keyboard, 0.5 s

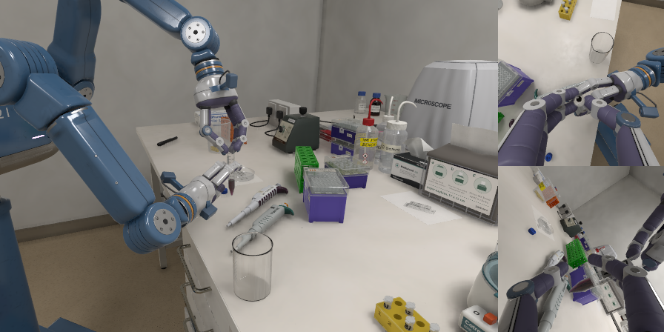R -53 279 682, 44 0 90, 42 -88 -21, 40, tips 0 -27 145, 12 18 145, -12 43 147. L -41 196 664, 26 91 -34, -83 3 -56, 6, tips 0 12 145, 12 -12 146, -12 -12 146. Camera 1311, 0 34 94, 100 -1 0

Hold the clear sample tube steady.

R> z10 index 0 13 -1 middle 0 -10 -2 L> x6
